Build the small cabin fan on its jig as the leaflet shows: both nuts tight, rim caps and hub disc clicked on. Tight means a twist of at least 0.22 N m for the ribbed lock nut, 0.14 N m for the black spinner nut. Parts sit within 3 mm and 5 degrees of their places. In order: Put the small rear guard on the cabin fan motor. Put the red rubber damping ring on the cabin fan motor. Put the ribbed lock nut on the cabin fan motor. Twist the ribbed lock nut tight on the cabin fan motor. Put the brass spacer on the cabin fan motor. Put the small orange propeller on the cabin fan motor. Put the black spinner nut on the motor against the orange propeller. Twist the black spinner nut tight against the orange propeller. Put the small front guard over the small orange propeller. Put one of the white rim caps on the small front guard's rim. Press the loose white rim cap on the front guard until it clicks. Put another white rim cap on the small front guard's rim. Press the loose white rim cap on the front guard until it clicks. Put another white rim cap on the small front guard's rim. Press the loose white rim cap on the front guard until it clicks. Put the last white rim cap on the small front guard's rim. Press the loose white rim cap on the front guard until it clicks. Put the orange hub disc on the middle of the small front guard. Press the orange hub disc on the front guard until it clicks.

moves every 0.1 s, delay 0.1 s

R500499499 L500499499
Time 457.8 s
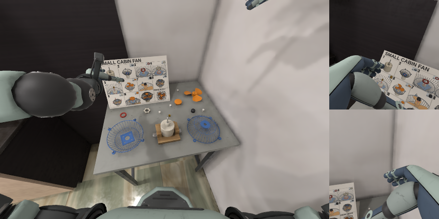C549 R554505347431564533539494592080t513490603i518589604m503589605r489590602e593515254 L449555342542548577587504451080t513510603i518411604m503411605r489410602e406516257

R499500500
R498505504500500497500
R496513510501499493500
R493522518501498490500e493498507
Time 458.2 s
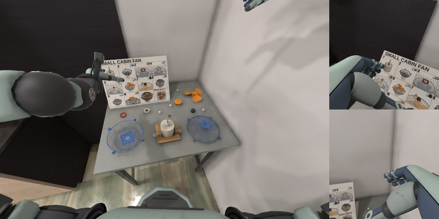C549 R554507348433566533539493592080t513490603i518589604m503589605r489590602e592515255 L449555342542548577587504451080t513510603i518411604m503411605r489410602e406516257

R491532525500498486500e489496509
R490542529500497482500e485496513 L499500499
R491552531499495480500e484498515
R493562530498493479500e482498517
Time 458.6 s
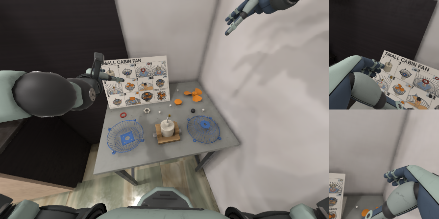C549 R551523360448580531532485593080t513490603i518589604m503589605r489590602e588514259 L449555342542548577587504451080t513510603i518411604m503411605r489410602e406515257

R496569526498491478500e481498517
R501575521496489478500e480500518
R506577513495489479500e479501519
R510577505494489481500e479502518
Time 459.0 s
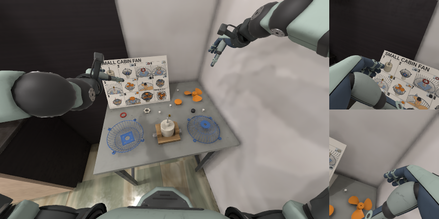C549 R551553370472594520513483598080t513490603i518589604m503589605r489590602e580513266 L449555342542548577587504451080t513510603i518411604m503411605r489410602e406516257

R513574497493488483500e480502517
R517567491493489486500e480503516
R519558486493490489500e481504514
R519549483493492491500e483504513
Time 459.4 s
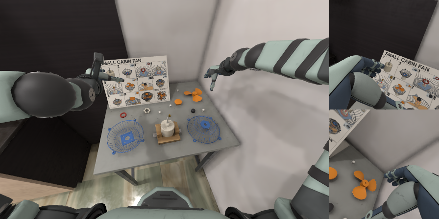C549 R558584368493599507494492600080t513490603i518589604m503589605r489590602e572513272 L449555342542548577587504451080t513510603i518411604m503411605r489410602e406515257

R518539482494493493500e485504511
R516530483495494495500e488504509
R512521486496496496500e491504507
R508513490498498498500e494502505
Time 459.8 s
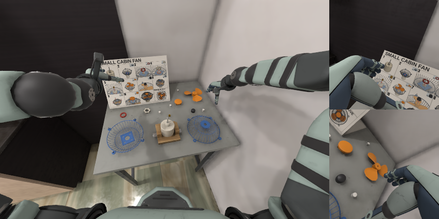C549 R565600361502600499484502599080t513490603i518589604m503589605r489590602e565515276 L449555342542548577587504451080t513510603i518411604m503411605r489410602e406516257

R504506494499499499500
R502501497
hold
hold
hold
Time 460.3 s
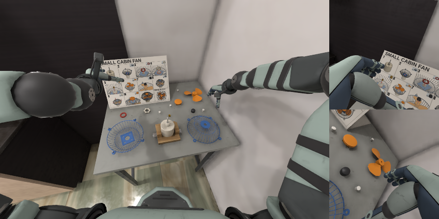C549 R567603359504600497483504598080t513490603i518589604m503589605r489590602e564515277 L449555342542548577587504451080t513510603i518411604m503411605r489410602e406516257

hold
hold
R500499498
hold
hold
R500499499
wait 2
Lr500504501
Li501500500m501500500r500523499
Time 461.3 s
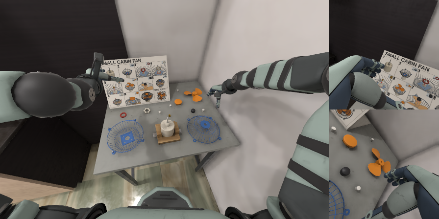C549 R567602359504600497483503598080t513490603i518589604m503589605r489590602e564515277 L449555342542548577587504451080t513510603i518411604m503411605r489410602e406516257

Li502500500r501551481
Lm502500500r502551460
Lr503531456
hold
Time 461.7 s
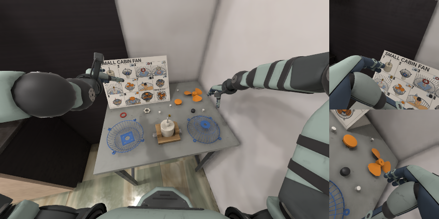C549 R567602359504600497483503598080t513490603i518589604m503589605r489590602e564515277 L449555342542548577587504451080t513510603i520411604m505411605r491464576e406516257

Lr500499490
Lr500500496
R501498496502500500500 L500502499499502503500t500497501i500505501m500503500r500500498
R503496487508501500500 L497509499497507512500t500494501i500509501m500506500
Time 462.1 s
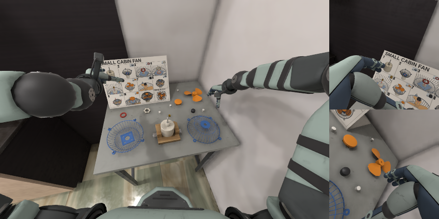C549 R567602359504600497483503598080t513490603i518589604m503589605r489590602e564515277 L449555342542548577587504450080t513511603i520411604m505411605r492466556e406516257

R505493477514501499500 L495515499496512520500t500491501i500511501m500509500
R507490469517502499500 L494516498495514522500t500490500i500511500m500511500
R508490468519502499500 L494517498495514522500t500489500i500511500m500511500e481519504
R508492471518502499500 L495517499495514523500t500489500i500511500m500511500e480523508
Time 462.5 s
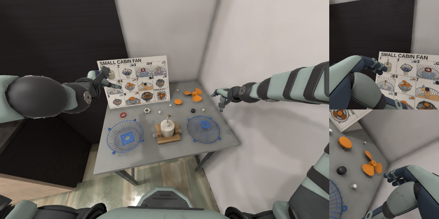C549 R569599350505598518485483597080t513490603i518589604m503589605r489590602e565509268 L447562342538564566573522436064t513500604i520425605m505421605r491466555e401519257

R506494476515501499500 L496518501494515523500t500489500i500511500m500511500e482522508
R505495482511501500500 L495518501494514523500t500488500i500507500m500511500
R504497487508501500500 L495518499495514523500t500490500i500505500m500505500
R502498492 L496517496495514523500t500497500i500503500m500505500e489518506
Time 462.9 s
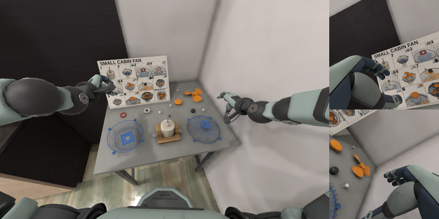C549 R571597341507592538486463592080t513490603i518589604m503589605r489590602e572506258 L444571342525582552544538419036t513485605i520437606m505435605r491466555e393529259

L496517495495514523500t500497500m500504500e490518507
L495518495494514523500t500497499i500503499m500503499
L496519494495515522500t500501500i500501500m500501500
L495521491495517518500t500499500m500501500
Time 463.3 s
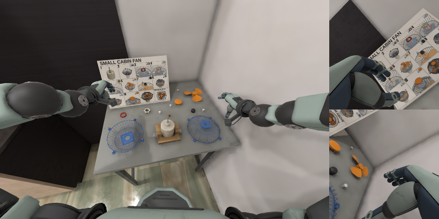C549 R572596340507592539486462592080t513490603i518589604m503589605r489590602e573506257 L442578340508590543516541410030t513482604i520440605m505439605r491466555e390533261

L492526487495520514500t500494499i500503499m500503499r500500499
L488531481495523508500t500499500i501500500m500501500r501500500
L486534476495525504500i500499500r500500501
L487533473495527502500r500500501
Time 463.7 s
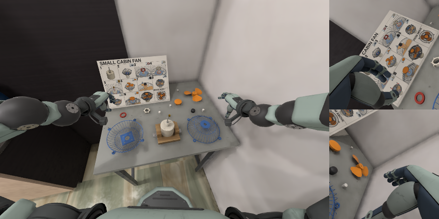C549 R571596340507592539486462592080t513490603i518589604m503589605r489590602e572506257 L438590334504594535481535408027t513480604i520441605m505440605r492466555e380548255

L489531471495527502500
L490530471495527502500
L490531471495527502500e499541473
L490531470494526502500e502530479
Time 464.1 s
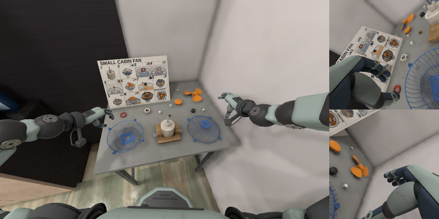C549 R572596341507592539486462592080t513490603i518589604m503590605r489590602e573506257 L434604322515596525446529421030t513482604i520439605m505440605r492466556e373577241

L491530470495521502500e503524482
L494526473498512501500e505525482
L496523475e506524478
L499517479
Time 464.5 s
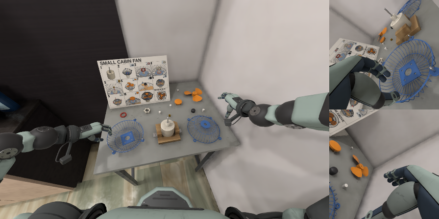C549 R572596341507592539486462592080t513490603i518589604m503589605r489590602e573506257 L430616310518597517428525436030t513482604i520439605m505440605r492466556e374589232

L500512485
hold
L501501498
hold
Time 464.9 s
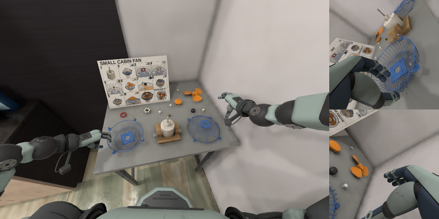C549 R572596341507592539486462592080t513490603i518589604m503589605r489590602e572506257 L430621305518597517428524435030t513482604i520439605m505440605r492466556e376595226

hold
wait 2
R501500499 L501498498
hold
hold
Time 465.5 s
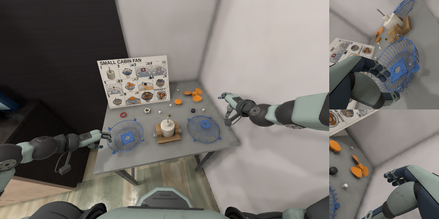C549 R572596341507592539486462592080t513490603i518589604m503589605r489590602e573506257 L430620305518597516428524435030t513482604i520439605m505440605r492466556e376595226

R501500498
hold
hold
L503503499
L506508499500501500500
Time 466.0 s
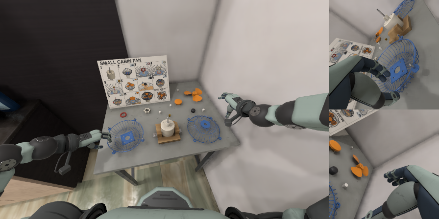C549 R572596340507592539486462592080t513490603i518589604m503589605r489590602e573506257 L430620305518597517428524435030t513482604i520439605m505440605r492466556e376595226

L505512498
L502513499
L501512499
L500511499
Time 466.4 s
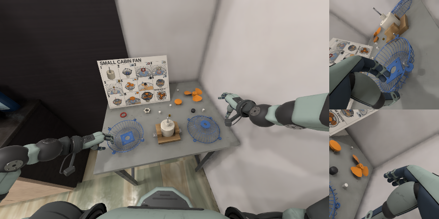C549 R572596340507592539486462592080t513490603i518589604m503589605r489590602e573506257 L432626305518597516427524436030t513482604i520439605m505440605r492466556e377596225

L500507499
hold
hold
L501499499t500499500m500501500
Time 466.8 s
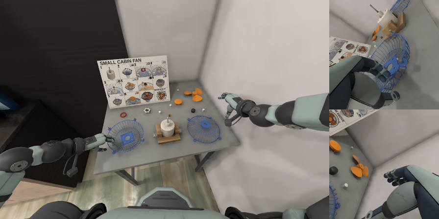C549 R572596340507592539486462592080t513490603i518589604m503589605r489590602e573506257 L432628305518597516427524436030t513482604i520439605m505440605r492466556e377597224

Lt500496500i500504500m500504500
Lt500495500m500505500
Li500505500m500505500
Lt500496500i500505500m500505500
Lt500496500i500504500m500505500
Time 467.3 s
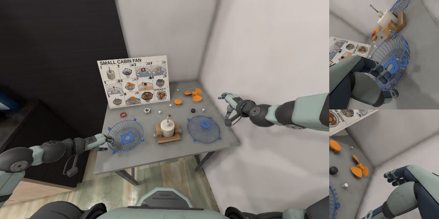C549 R572596340507592539486462592080t513490603i518589604m503589605r489590602e573506257 L432628305518597516427524436020t513478604i520444605m505445605r492466556e377597224

Li500505500m500505500
Lt500497500i500505500m500505500
Lt500496500i500505500m500505500
Lt500496500i500505500m500505500
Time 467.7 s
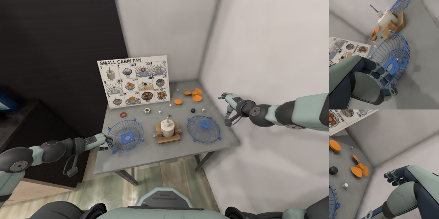C549 R572596340507592539486462592080t513490603i518589604m503589605r489590602e573506257 L432628305518597516427524436011t513474604i520450605m505451605r492466556e377597224

Lt500496500i500505500m500505500
Lt500496500i500505500m500501500
Lt500496500i500505500m500499500
Lt500496500
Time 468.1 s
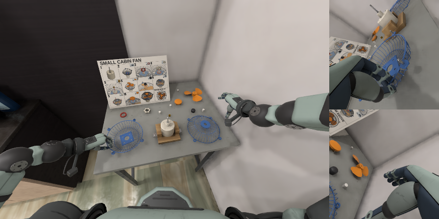C549 R572596340507592539486462592080t513490603i518589604m503590605r489590602e573506257 L432628305518597516427524436001t513469604i520455606m505455605r492466556e377597224

Lt500498499i500502499m500502499
Lt501490496i498506497m499506497r500500498
Lt502482492i497510495m499510495
Lt503478489i497512494m499511494r500500497
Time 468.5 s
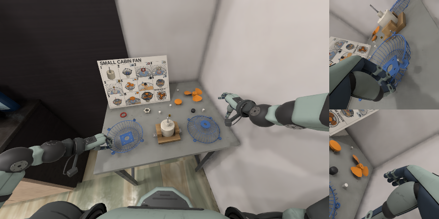C549 R572596340507592539486462592080t513490603i518589604m503589605r489590602e573506257 L432628305518597516427524436000t513467604i520457605m505456605r492466555e377597224

Lt503479490
Li497511495r500500498
Li495509496m500509495r500500498
Lt502478490r500500498
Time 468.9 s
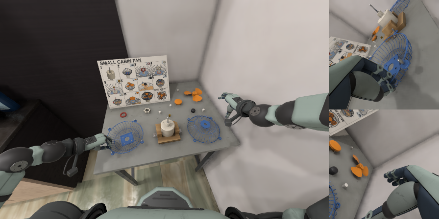C549 R572596340507592539486462592080t513490603i518589604m503589605r489590602e573506257 L432628305518597516427524436000t513467604i522459605m505457604r492466552e377597224

hold
Li497511495r500500498
hold
hold
Lr500499498
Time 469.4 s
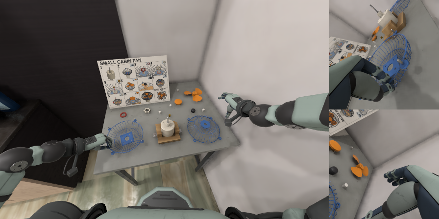C549 R572596340507592539486462592080t513490603i518589604m503589605r489590602e573506257 L432628305518597516427525436000t512466604i517458605m507457604r492466550e377597224

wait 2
L500489498505500494500
L499477498510500488500t504479490m497510495r500499499
R501499499 L502468500513500485500
L507463503513501486500e511519494
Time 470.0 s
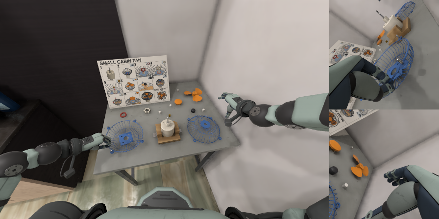C549 R572596340507592539486462592080t513490603i518589604m503589605r489590602e573506257 L432624305526594523430535438000t512466603i516458605m507456604r492465548e380601220

L516460509508503491500e499503513
L523459515503505496500
L528460518500506499500
L530460517500505499500t504481491i500513494m499511493r500499500e481454536
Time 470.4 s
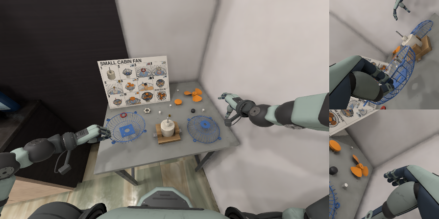C549 R572597341507592539486462592080t513490603i518589604m503589605r489590602e573507258 L438608309540586532433551446000t512465603i516456605m506456605r492464547e379602224

L533462514501505499500e485448531
L536464510501506499500
L540468507501506499500t504481492i502516493m503507496
L543471505501507499500t501482492i502517492m503504498
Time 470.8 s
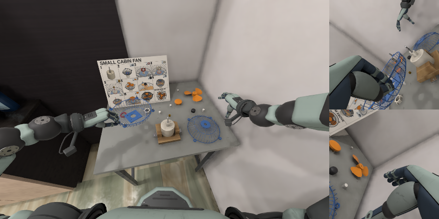C549 R572596341507592539486462592080t513490603i518589604m503589605r489590602e573506257 L451591315542586528429551452000t513465603i514455606m502459603r492464547e373581239

L546476502500507499500
L546481500500507499500t497482492i498514494m500507496
L543490499500505499500i497511495m499511493
L538497500501503499500i497509496m498513492
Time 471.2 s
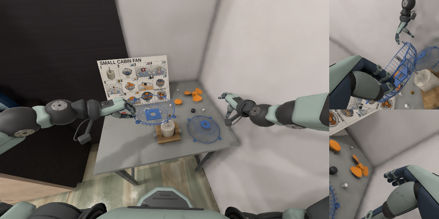C549 R572596340507592539486462592080t513490603i518589604m503589605r489590602e573506257 L472581317545586523424551460000t514466603i521457605m506455605r492463547e378554255

L528504501501502499500
L519507501t501481491i498511495m502510494
L510506500
L503502499i497510495m499511493
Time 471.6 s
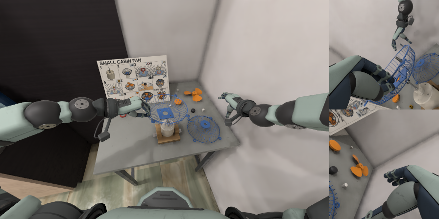C549 R572596340507592539486462592080t513490603i518589604m503589605r489590602e572506257 L482582317546586522423551462000t513465603i521456605m505456605r492463547e382548261

Li496508497m499512493
hold
Lt500482492i496509496m497514492
hold
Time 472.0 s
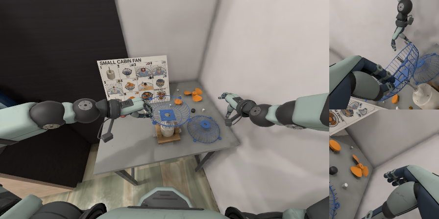C549 R572596340507592539486462592080t513490603i518589604m503589605r489590602e573506257 L483583318546586523423551462000t513465603i521456606m506455605r492463547e382548262

hold
Li497512495m500512493
L500500499
hold
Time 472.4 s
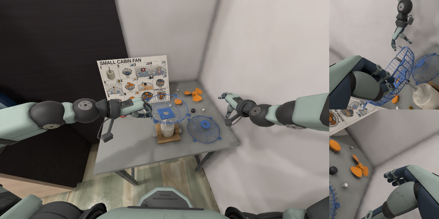C549 R572596340507592539486462592080t513490603i518589604m503589605r489590602e573506257 L483583318546586523423551462000t513465603i520456606m504456605r492463547e382548262

hold
L500499499
L499504499502502497500
L498513499505506491500
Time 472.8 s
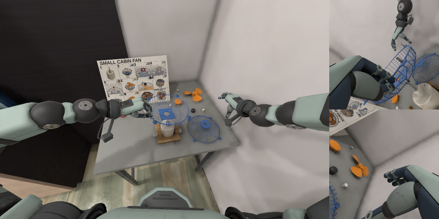C549 R572596340507592539486462592080t513490603i518589604m503589605r489590602e573506257 L483583318546586523423551462000t513466603i521457606m504456605r492463547e382548262

L497519499506507490500
L497520500504504494500
L499520499
L501521498
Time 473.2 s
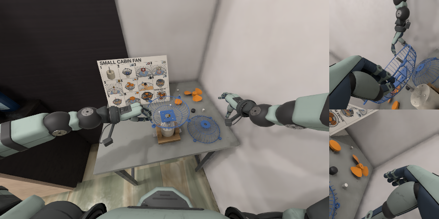C549 R572596340507592539486462592080t513490603i518589604m503590605r489590602e573506257 L483590318557579524427562471000t513466603i521457606m504456605r492463547e380557262

L501519498
L500517498
L500511499
L500505499
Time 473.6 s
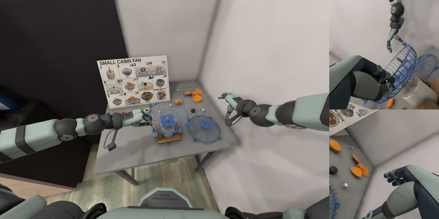C549 R572596340507592539486462592080t513490603i518589604m503589605r489590602e573506257 L482598318557579524427562471000t513466603i521457606m504456605r492463547e379560264

hold
hold
hold
L501499500500499500500
